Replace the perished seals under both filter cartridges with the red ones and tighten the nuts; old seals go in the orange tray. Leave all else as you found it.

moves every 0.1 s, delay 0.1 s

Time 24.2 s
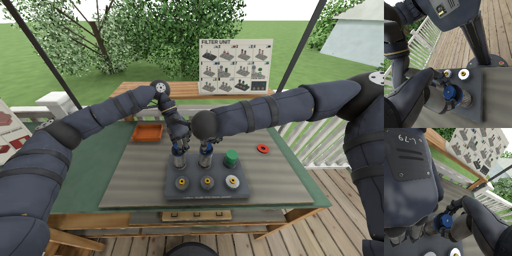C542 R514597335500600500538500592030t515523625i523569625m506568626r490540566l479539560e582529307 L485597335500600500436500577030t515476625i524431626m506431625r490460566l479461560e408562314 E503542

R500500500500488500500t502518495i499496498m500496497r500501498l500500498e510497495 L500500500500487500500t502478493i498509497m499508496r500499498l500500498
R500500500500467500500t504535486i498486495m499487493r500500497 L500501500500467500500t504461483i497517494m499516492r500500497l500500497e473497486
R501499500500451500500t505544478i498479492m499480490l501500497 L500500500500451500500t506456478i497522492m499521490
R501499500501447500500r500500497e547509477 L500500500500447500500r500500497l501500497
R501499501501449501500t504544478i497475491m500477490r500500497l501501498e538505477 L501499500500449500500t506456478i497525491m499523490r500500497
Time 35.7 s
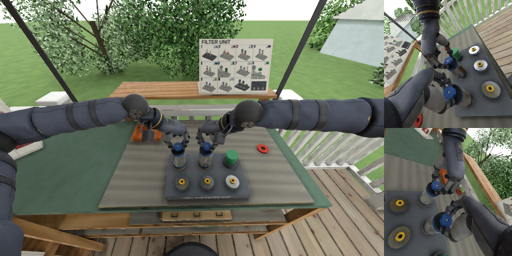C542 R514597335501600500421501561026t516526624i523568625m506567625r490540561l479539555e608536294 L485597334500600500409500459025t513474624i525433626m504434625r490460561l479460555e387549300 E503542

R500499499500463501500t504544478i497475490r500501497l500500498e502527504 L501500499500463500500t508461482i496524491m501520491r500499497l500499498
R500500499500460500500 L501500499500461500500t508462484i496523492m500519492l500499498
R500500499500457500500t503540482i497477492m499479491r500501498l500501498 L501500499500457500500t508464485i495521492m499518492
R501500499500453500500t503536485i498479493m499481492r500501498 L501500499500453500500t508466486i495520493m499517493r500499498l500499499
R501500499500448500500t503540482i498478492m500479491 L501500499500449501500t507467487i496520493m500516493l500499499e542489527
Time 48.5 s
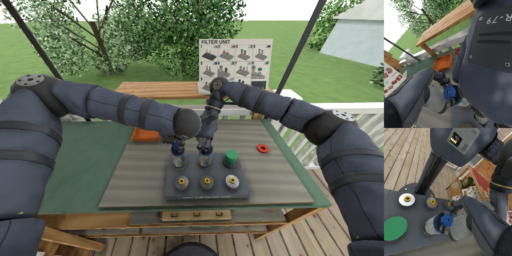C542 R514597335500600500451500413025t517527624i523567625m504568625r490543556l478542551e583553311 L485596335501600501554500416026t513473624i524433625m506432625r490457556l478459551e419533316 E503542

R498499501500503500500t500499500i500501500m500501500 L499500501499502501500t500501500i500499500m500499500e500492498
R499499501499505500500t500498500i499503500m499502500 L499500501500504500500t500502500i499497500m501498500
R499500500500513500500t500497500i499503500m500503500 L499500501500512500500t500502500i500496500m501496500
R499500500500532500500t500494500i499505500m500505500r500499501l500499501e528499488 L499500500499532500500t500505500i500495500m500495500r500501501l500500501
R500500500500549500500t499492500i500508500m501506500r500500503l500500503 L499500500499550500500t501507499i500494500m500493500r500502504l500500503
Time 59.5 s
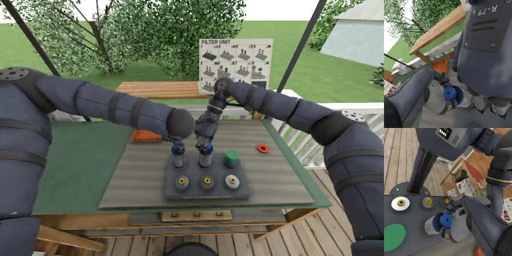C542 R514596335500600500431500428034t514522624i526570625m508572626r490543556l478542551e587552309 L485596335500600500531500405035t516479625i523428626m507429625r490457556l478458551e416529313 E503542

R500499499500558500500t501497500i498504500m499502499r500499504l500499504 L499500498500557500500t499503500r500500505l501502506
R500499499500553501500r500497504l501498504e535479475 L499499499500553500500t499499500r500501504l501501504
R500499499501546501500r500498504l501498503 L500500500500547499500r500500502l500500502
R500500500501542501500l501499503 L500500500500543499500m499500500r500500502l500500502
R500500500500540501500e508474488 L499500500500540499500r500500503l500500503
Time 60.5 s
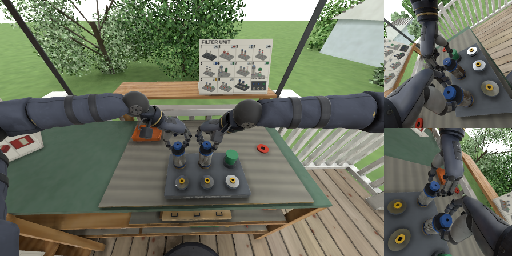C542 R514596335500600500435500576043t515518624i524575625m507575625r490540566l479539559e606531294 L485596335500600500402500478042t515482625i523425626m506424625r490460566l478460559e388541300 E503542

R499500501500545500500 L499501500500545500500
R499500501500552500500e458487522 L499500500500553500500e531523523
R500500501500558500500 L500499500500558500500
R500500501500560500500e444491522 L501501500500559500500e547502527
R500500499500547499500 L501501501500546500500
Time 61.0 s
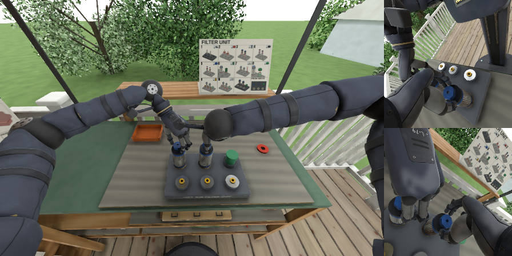C542 R514596336499600500523500597043t515518624i524575625m507575625r490540566l479539559e589525303 L485596335501600500425501566042t515482625i523425626m506424625r490459566l479461560e401557310 E503542

R500499499500523499500 L501499501500523501500
R500500498499506499500 Le507496503
hold
hold
hold
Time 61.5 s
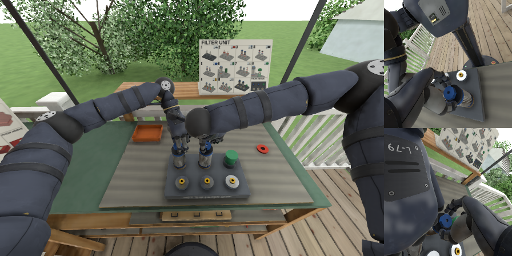C542 R514597335500600500552500585043t515518624i524575625m507575625r490540566l479539559e577524307 L485596335500600500449500586042t515482625i523425626m506424625r490459566l479461560e411556316 E503542

R500500500500499500500t500504500i500496500m499496500 L500500500500499500500t500495500i500505500m500504500
R500499500500498500500t500512500i500488500m499489500 L500499499500498500500t500488500i500512500m500512500
R500499500500497500500i500488500m500489500 L500499499500497500500t500488500i500512500m500512500
R500500500500492500500t500507500i500494500m500496500 L500500500501493500500t500495499i500503499m500502499r500500499
R500500500500473500500t501507499i499495499m500497499 L500500500501476500500t502477493i499509497m500506496r500500498l500499498
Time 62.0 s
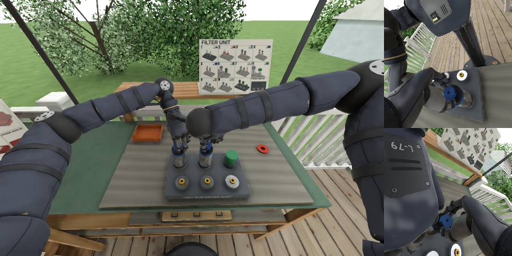C542 R514596335500600500548500588029t515523625i524568626m506567626r490540566l479539559e578524307 L485596335500600500446500584029t515477625i524433626m506433626r490459566l479461560e411556315 E503542

R500500500499453500500t503526492i498486495m499489495r500500498l500501498e544505483 L500500500500459500500t505461483i497517493m500514492r500500497l500500497e466497483
R500500499500444500500t505542481i497478491m499481491r500500497l501500497 L500500499500453500500t507455477i497522491m499520491r500500497l501500497
R501500499500444501500t506546477i496475490m499479490l501501497e548513477 L500499499500453500500t508457478i497523491r500500497l501500497
R501500499500450501500t506546477i496474490m500478490r500500497l501501497e537504478 L501499499500458499500t508455478i497525491m499522491r500500497
R500500500501457501500i496473490r500500497 L501499499500463499500t508455477r500500497l500500498
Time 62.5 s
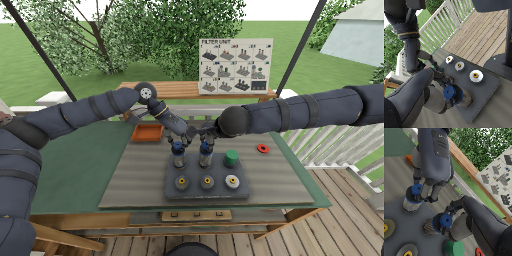C542 R514596335500600499463501593026t516526624i523568626m505566624r490540563l479539556e598528299 L485596335499600500403499524026t513473624i524432625m505433624r491460562l479461556e395554307 E503542

R500500500500460500500i497472489l500500498 L501499499500466499500t508455477r500500497l500500498
R500500499500462500500i495474490r500500497l500500498 L501499499500468500500
R500500499500464501500t506543479i494475490m497478490l500500498 L500499499501470500500m500520491r499500497l500499498e492486492
R500500499500466501500t507540482i494478492m497480491r500501497l500501498e505527504 L501499499501471500500
R500500500500464500500t506538484i496478492m498481492l500501498e501543510 L501499499500469500500
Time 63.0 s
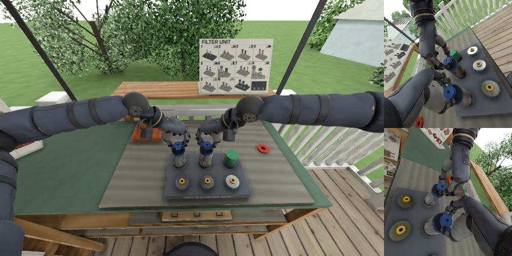C542 R514596335500600500411500546026t514526624i525567626m506567625r490540559l479540553e608532293 L485596335500600500406500465026t513473624i525433625m506433625r490460558l479460553e388549300 E503542

R500499500500461500500t506537484i496479492m499482492r500501498e496551513 L501499500500464500500t510455476i495525490r500499499l500499499e504496503
R501499500500459500500t506536485i496480493m499483493r500501499l500501499 L501499500500460500500
R501500500500456500500 L501498499500456500500
R501500500501453500500t506537484i497478492m500482492r499501499 L501498500500453501500t508455477r500499499l500499499
R501500500501450500500 L502499500500450501500
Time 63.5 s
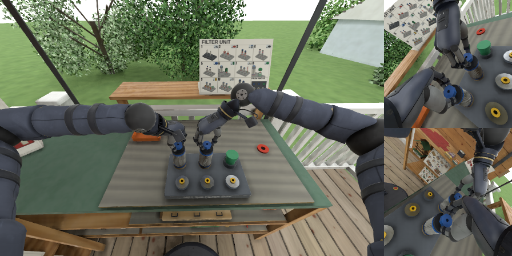C542 R514596335500600500404500472026t515525624i525567626m506566625r490541557l478542551e603551301 L485596335501600499454499411026t517473624i522431625m505433625r490459557l478459552e391546303 E503542

R501499500500447499500 L502498500501447501500t504456477i499528490r500499499e548491528
R501499499500460499500 L502498500501459501500
R501499499500481500500t506538483i495478492r500501499 L502498500501481501500
hold
Lt505456478i493525490r500499499
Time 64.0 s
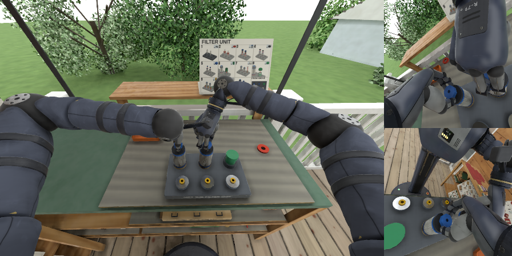C542 R514595335499600500441500420026t515525624i525567626m507566625r490542556l478542551e587554309 L485595335501600500517500401025t516474624i527433625m506433625r490458556l478458551e408543313 E503542

Rt506540483i496477492m499481492 Lt506457480i493524491m499519492
R501494500 L502493500
R501484500500502500500t506540481i496477491 L501483500500502501500
R504481501500510500500t506540482e509488496 L492481499500509500500
R508487502500522500500t506539483i495477492e522490490 L479489496500520500500
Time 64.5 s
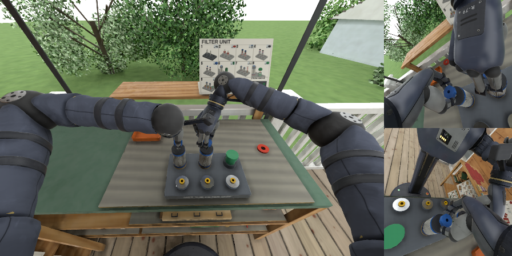C542 R514591335500600500438500421026t515525624i525567626m507566625r490543556l478542551e587553309 L485591335500600500514500401026t516474624i523432626m506434625r490457556l478458551e408541313 E503542

R519498507500534500500e539498480 L465507493500527500500
R535508514500544500500e551502470 L454527492500528500500
R548518519500547500500 L455544492500526500500
R554524520500545501500 L464554493500522500500e455528450
R556530521500541501500 L474559495500519500500
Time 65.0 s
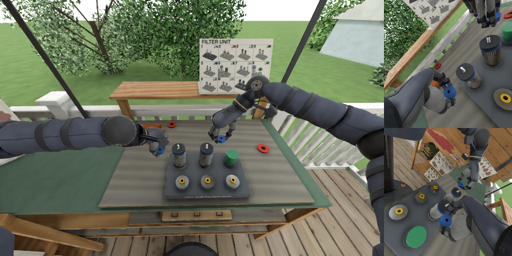C542 R531594342500600500402500482026t517525624i523567626m507566625r490543556l478542551e608552297 L465603331500600500468500405026t516474624i523432626m506434625r490457555l478458551e380549293 E503542

R555535521500539500500 L481561497500516500500t504458480m500518492
R552538521500538500500t503538483m499483492e526506467 L488555498500513500500
R550540520501538500500 L494543499500509500500
R545543517501540499500 L498529500500504500500t504457479i497525490
R539546514500542499500 L500518500
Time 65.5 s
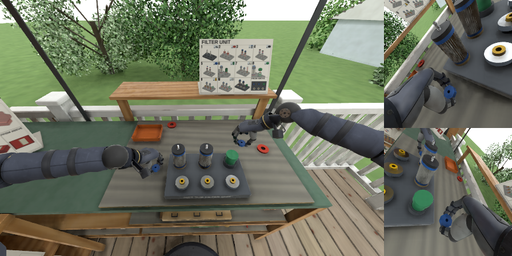C542 R560614353500600500416500553026t517525624i523567626m507566625r490543556l478542551e624557278 L457631330500600500446500416026t516474624i523432626m506433625r490457555l478458551e372560280 E503542

R527542510501538500500 L501509500
R513533506501529500500 Lt505456478i497526490m499519491
R504524503501518500500
R500516501t502539484
R499510500500502499500
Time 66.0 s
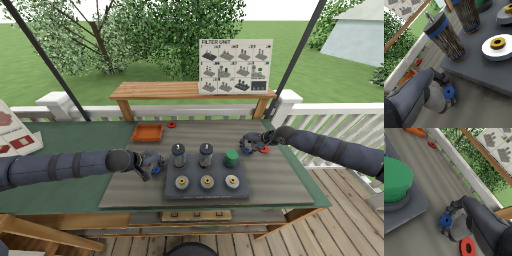C542 R570633357499600500455500589026t517525624i523567626m507566625r490543556l478542551e627561273 L457634330500600500446500416026t516474624i522432625m505434624r490457555l478458551e372563281 E503542

R500504500
Lt504455477
hold
hold
Rt502539484i498478492m499483493
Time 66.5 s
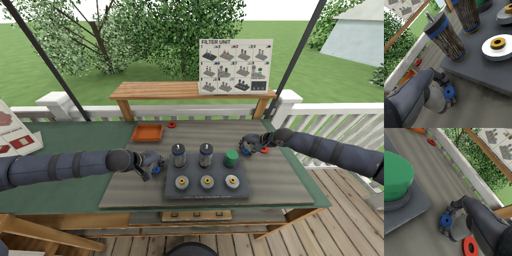C542 R570634357500600500455500589026t516525624i523567626m507566625r490543556l478542551e626562274 L457634330500600500446500416026t515473624i522432625m504434624r490457555l478458551e372563281 E503542

hold
hold
R500499500
Rt505537484i497480492
hold
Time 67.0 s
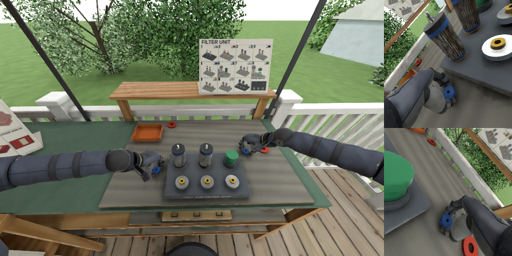C542 R570634357500600500455500589026t512525624i525566626m506566625r490543556l478542551e626562274 L457634330500600500446500416026t514473624i522432625m504434624r490457555l478458551e372563281 E503542

Rt506536485i497481493
Rt505528491i497485496m499487495 Lt503465486i499521493m501515494
Rt501510498i499495499m500495499 Lt501487497i500507498m501505498
Rt500499500i500501500m500501500 Lt500501500i499499500m500499500
Rt499498500i500502500m500502500 Lt500502500i499497500m499498500
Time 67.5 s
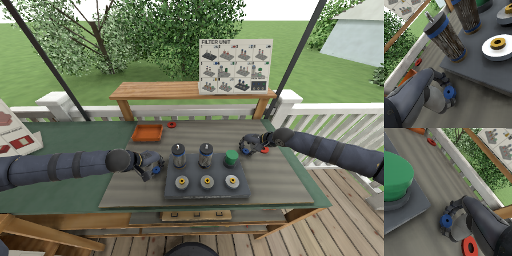C542 R570634357500600500455500589028t513524624i525567626m506567626r490543556l478542551e626562274 L457634330500600500446500416027t514475624i524432625m505433625r490457555l478458551e372563281 E503542

R500499500t500498500i500503500m500503500 L500499500t500502500i499497500m499497500
R500491500t500497500i500504500m500504500 L500491500t500503500i499496500m499496500
R499481499500498500500t501490499i499511499m500511499r500500503l501498502e503489497 L500480500t501512499i500489500m501488500r500502504l500502504
R494470497500488500500t502484500i499518500m500518500r500499504l500499503 L501464500500499500500t501518500i501482500m501481501r500501503l500501503
R486463494500478500500t502486500i499516500m500516500r500498507l501498506 L504452500500496500500i501486500m502485500r500502507l501502506e499480501
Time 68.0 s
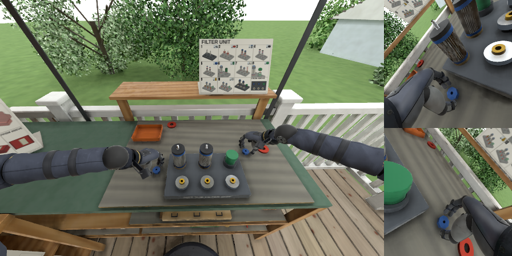C542 R569629356500600500452500588044t513517624i525575625m506576625r490542557l478541552e627560273 L457628330500600500446500416045t515483624i522422626m504423625r490458557l478459553e372561280 E503542

R473458490500473500500r500499504l500499505 L510444502500494500500r500501504l501500503e503477509
R462456486500471500500r500500504l500499502 L518440503500493500500i501499500l500500503e511477517
R455457483499472500500i499501500r500500502l500500502 L528443505500492500500r500500502l500500502e521475530
R452460481499474500500r500500502 L536449507500490500500
R450463481500475500500r500500502 L544460508499488500500r500500502
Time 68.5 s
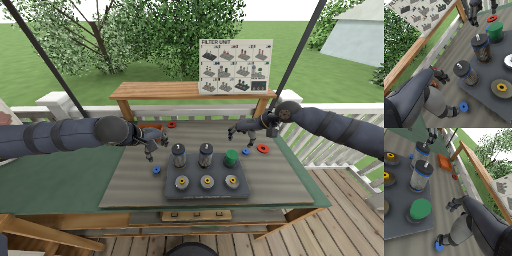C542 R551605350500600500416500554069t515505624i524588626m506589626r490541564l478539557e625554278 L467598332500600501457501410068t515495624i524412626m506412625r490460563l478460558e376549287 E503542

R449465481500474500500l501500501 L547473508499487500500r500500502l500500501
R448469480499473500500r500499501l501500501e474487530 L537492506500488500500
R447473479499471500500r500499501 L521507504501491500500r500500502
R451483481499469500500 L507509502501495500500l501501501
R459493484500469500500 L501503500500498500500
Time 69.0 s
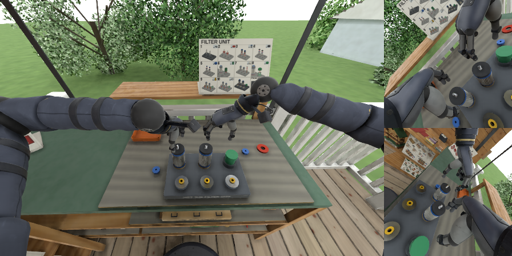C542 R523589338501600500400501504069t515505624i523589626m506589626r490540566l479539559e612548292 L485591335500600500477500403068t515495624i524412626m506412625r490460566l478460559e396541307 E503542

R475504490500475501500
R490511496499483501500 L501500500
R499509499499492500500
R501503500500498500500
hold
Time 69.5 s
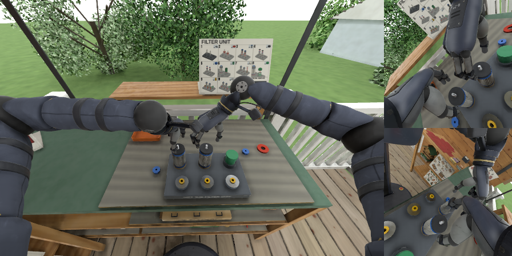C542 R514591335500600500404500471069t515505624i523589626m506589626r490540566l479539559e601551302 L485591335500600500478500403068t515495624i524412626m506412625r490460566l479461560e398541308 E503542

R499500500
R499500500500500500500
hold
R500502500 L500502500
R500511500e500502500 L499511500e499502500
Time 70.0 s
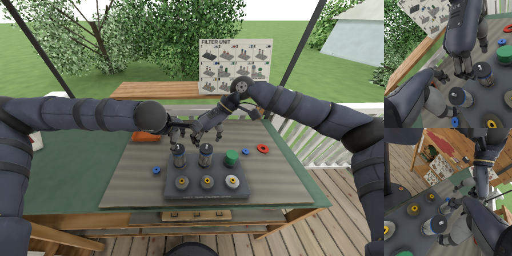C542 R514591335500600500404500471069t515505624i523589626m506589626r490540566l479539559e601551302 L485591335500600500477500403068t515495624i524412626m506412625r490460566l479461560e398541308 E503542

R499522500e501507500 L498521500
R499529500e500512500 L499528500e499507501
R500531501e499514500 L500531500e499516502
R500525501 L500525500
R500518500 L500517500
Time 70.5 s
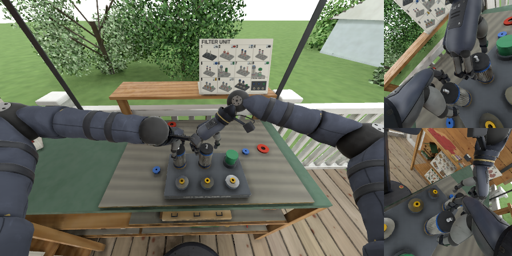C542 R514604335500600500404500471069t515505624i523589626m506589626r490540566l479539559e601556302 L485604335500600500477500403068t515495624i524412626m506412625r490460566l479461560e398546308 E503542

R500508499 L500508500
L500503499
hold
R500500500
Rt500505500i500498500m500496500 Lt500495500i500503500m500504500
Rt500512500i500490500m500488500 Lt500488500i500511500m500512500
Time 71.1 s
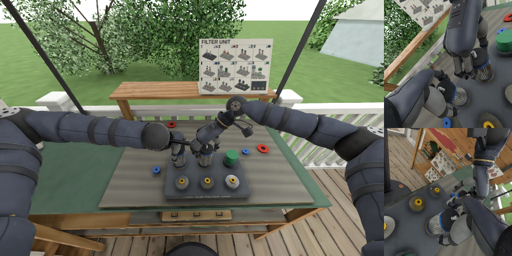C542 R514607335500600500404500471069t515505624i523589626m506589626r490540566l479539559e601558302 L485607335500600500477500403068t515495624i524412626m506412625r490460566l479461560e398549309 E503542

Rt500512500i500490500m500488500 Lt500488500m500512500
Rt500511500i500490500m500488500 Lt500489500i500511500m500512500
Rt500499500i500501500m500499500 Li499502499m500502499r500500499
Rt501517497i499494499m500491497r500500499l500500499 Lt502475495i499510498m500510497r500500497l500500498
Rt503536490i499485497m499483494r500500497l500500497 Lt504457486i498519495m500518493
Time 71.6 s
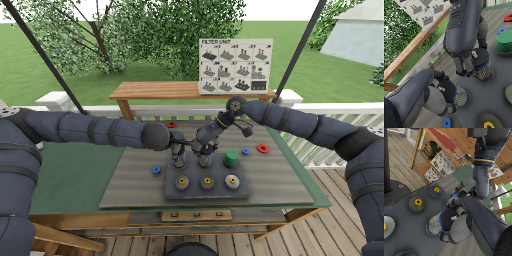C542 R514607335500600500404500471051t515513625i524580626m506579626r490540566l479539559e601558302 L485607335500600500478500403050t515486625i524421626m506422625r490460566l479461560e398549309 E503542

Rt505548483i498477495m499476491 Lt504454483i498522495m500522493r500500497l501500497
Rt504546483r500500497 Lt504453481i497527493m499526491r500500497l501499497
Rt505548481i498474493m500472490r500500497l501501498 Lt504453481
Rl501501498 Lr500500497l500500498
Rr500500497l501501498 Lm500526491r499500497l500500498
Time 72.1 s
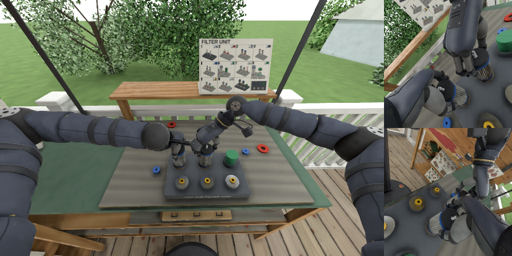C542 R514607335500600500404500471046t515517624i524578625m506578625r490540562l479540555e601558302 L485607335500600500477500403046t515483624i524422625m505422625r491460561l479460556e398549309 E503542

Ri497476494m499473491r500501497l500500498 Lt504454482i498526494l500500498
R500496500t504545483i497478495m498475492l500500498 L500496500t504457484i498524494m501524492r500499497l500499498
R500490500t504542485i497479495m498476492r500501497l500500498 L500490500t503459485i498523495m501523493l500499498
R500481500t504540487i498480496m499477493l500501498 L500482500t503461487i497521496m500522494r500499498
R500472499t503539487i498481496m500479493r500501498 L500474500t503462488i497520496m499521494r499499499l500499499
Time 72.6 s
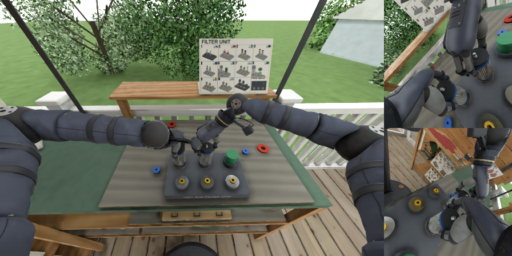C542 R514604335500600500404500471046t515516624i524578625m505577625r490541558l479541552e601557301 L485604335500600500478500403046t515483624i525422625m507422625r490459557l479460552e398548308 E503542

R500463499t503538488e499481501 L500465500t503463488m499520494r499499499l500499499e499492498
R500455500t503537489m500480494r499501499e498477501 L500456500t503464489i498519496e500476496
R499452500i498482497m501480494r499502499e496477501 L500454500t503465489m500519494r500499499e500469495
R499453499e495477501 L500454499r500498499e502473495
R505462500500507500500 L496463501500502500500t503464489i497519496m500520494e496482492
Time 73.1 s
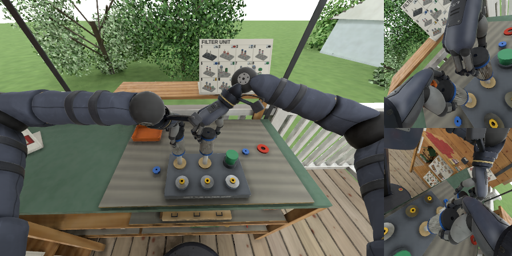C542 R513583335500600500404500471047t515516624i524578625m506578626r490543556l478541551e600548302 L485584335500600500478500403046t515484624i525422625m506422625r490458556l478458551e398538307 E503542

R513474501500519500500 L488476504500506500500t504461487i497521495m499521493
R528487502500530500500 L476495507500508500500t504459486i497522495m499522493
R546497503500535500500t503538488i498481496m500479493 L464513511500509500500
R557507504500535500500e546500454 L456527513500509500500t504458485
R561516504500532500500e542504451 L453535514500509500500
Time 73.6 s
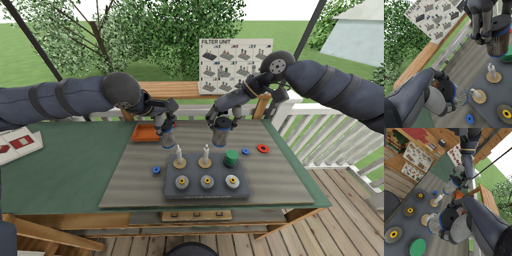C542 R529573336500600500401500517046t515516624i524578625m506578626r490543556l478541551e612541291 L472579339500600500466500406046t515483624i525422625m506422625r490457556l478458551e387538298 E503542

R559524504500530500500t503539487i497480496m500478493 L453540514500508500500
R556531504500528500500 L456544514500508500500
R552537504500527500500 L462547512500508500500
R547544504500527500500 L468549509500508500500t504459486
R538550503500526500500 L477545506501507500500e493511486
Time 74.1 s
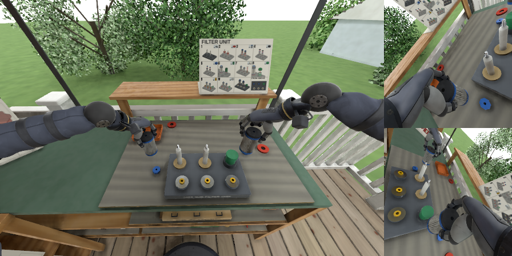C542 R559590339500600500425500566046t515516624i524578625m506578626r490543556l478541551e630547267 L449603346500600499451499413046t515483624i525422625m506422625r490457556l478458551e371552281 E503542

R527554502500524499500 L488536504501505500500
R516550501500520499500 L496524502500503500500
R507540501500514500500e500507500 L499516500500501500500
R502527500500508500500e499503502 L500508500
R500516499 L500503499
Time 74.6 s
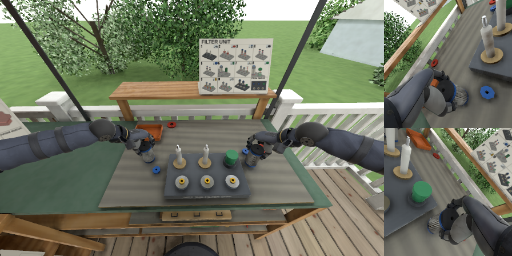C542 R570615339500600500454500589046t515516624i524578625m506578626r490543556l478541551e634554258 L444618347500600500445500416046t515483624i525422625m506422625r490457556l478458551e369556277 E503542

R499509499
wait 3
R500500500t503530492i498485497m500484495 Lt503468491i498516497m500517495
Rt501511499i499495500m500494499 Lt501489499i499506500m500506499
Rt500499500i500501500m500501500 Lt500501500i500499500m500499500
Rt500498500i500502500m500502500 Lt500502500i500498500m500498500
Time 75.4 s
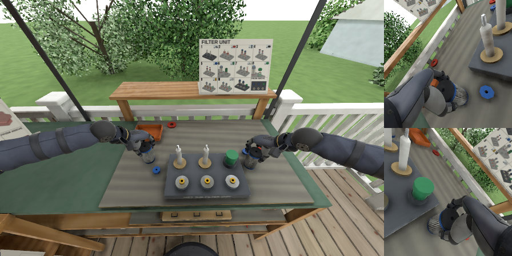C542 R570618339500600500455500589047t515516624i524578625m506578626r490543556l478541551e634555259 L445618347500600500446500416047t515484624i525422625m506422625r490457556l478458551e369556277 E503542

Rt500498500i500503500m500503500 Lt500502500i500497500m500497500
R500498500t500497500i500504500m500504500 L500499500t500503500i500496500m500496500
R500490500t500488500i500511500m500511500r500498504l500499502 L500492500t500512499i500489500m500489500r500502504l500501501
R500480500t500491500i500508500m500509500r500499503l501498505 L500482500t500510500i499492500m500491500r500501503l501502505
R501470501500502502500t500494500i500504500m500504500r500498507l500499504 L500473500t500506500i499496500m500496500r500502507l500501504
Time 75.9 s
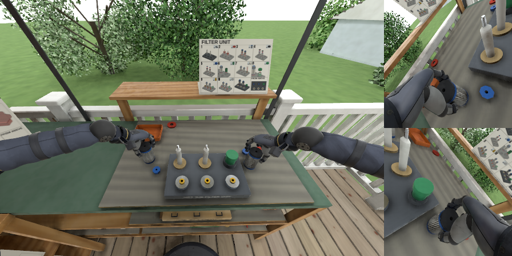C542 R570617339500600500455500589059t515510625i524584626m506584626r490543556l478541552e634555259 L445617347500600500446500416059t515490624i525416626m506416625r490457556l478459551e369556277 E503542

R505468503498506505500t501500500r500500504 L502469500499502499500r500501504l500501503
R517480514495511511500t500501500l500500502 L511470499496508495500t500498500r500500504l500500502
R530498526493516517500r500500502 L523474497493513491500r500500502
R540515536494518520500t500501500r500500502 L539478496492515491500r500500502l501500502
R545527540495518519500r500500502l500500502 L551479494492514491500r500500502e520493531
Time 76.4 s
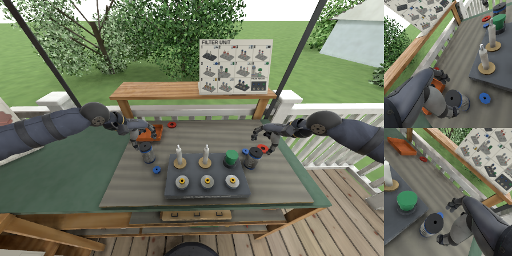C542 R576606345484599495469500595069t515505625i524588626m506588626r490541563l478540557e635553257 L450602346507600495437500422069t515495624i524411626m506411625r490459563l478460556e370553279 E503542

R544535538497517519500r500500502e495513514 L556480492492513492500r500500502l500500502
R539537533499517519500e494516514 L557482492492512493500
R526533521500515515500r500499501l501500501e496515508 L557485491492512494500r500501501
R513527509500511511500 L558488491492512494500
R505515503501506506500 L558489491492512494500l501501501
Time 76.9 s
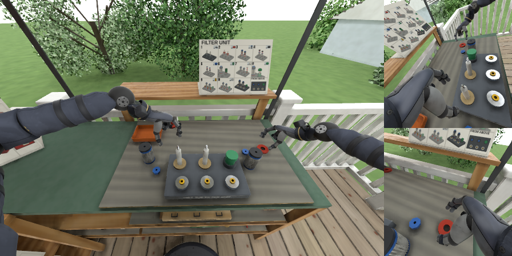C542 R595622363450587500500500600068t515505625i524588626m506588626r490541565l478540559e632560263 L480592341516596477420499441068t515495624i524411626m506412625r490459566l478460559e384549297 E503542

Rl500499501 L558491491491512494500
L554497492490513494500
L547502494489514494500e543513524
L531507497490512495500
L515511499493510497500
